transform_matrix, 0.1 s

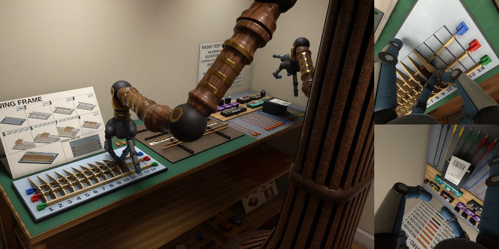R 519 -621 1008, 49 -42 -77, 42 88 -22, 37, tips 0 -29 163, 146 0 157, 0 28 163, -146 0 158. L 529 500 823, 0 6 -100, -1 -100 -6, 0, tips 0 8 177, 116 0 177, 0 -9 178, -129 0 171. Base. Camera -478 1077 1483, 67 -62 -40, -66 -75 5
right matrix: -0.766 0.420 0.486 0.519 0.215 0.881 -0.422 -0.621 -0.605 -0.219 -0.765 1.008; gripper: 0.037; thumb: 0.000 -0.029 0.163; index: 0.146 0.000 0.157; middle: 0.000 0.028 0.163; ring: -0.146 0.000 0.158
left matrix: 1.000 -0.008 0.004 0.529 -0.008 -0.998 0.055 0.500 0.003 -0.055 -0.998 0.823; gripper: 0.000; thumb: 0.000 0.008 0.177; index: 0.116 0.000 0.177; middle: 0.000 -0.009 0.178; ring: -0.129 0.000 0.171
base: 0.000 0.000 0.000

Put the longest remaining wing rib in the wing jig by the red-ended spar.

right matrix: -0.766 0.420 0.486 0.518 0.215 0.881 -0.422 -0.621 -0.605 -0.219 -0.765 1.009
left matrix: 1.000 -0.006 0.005 0.530 -0.006 -0.999 0.053 0.500 0.005 -0.053 -0.999 0.819; thumb: 0.000 -0.020 0.155; middle: 0.000 0.032 0.141; ring: -0.130 0.000 0.171
